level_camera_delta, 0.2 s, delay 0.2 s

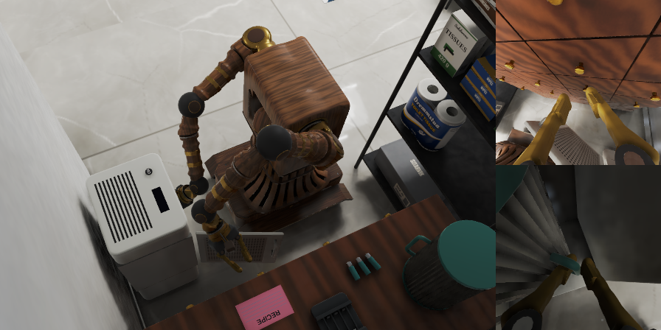R -261 1711 705, -67 74 -13, 5 21 98, 9. L 34 1373 390, 54 67 -51, -69 0 -73, 27. Camera 2050, 3 88 47, 100 -4 0

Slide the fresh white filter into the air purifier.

R468510486498499501491 L500500500
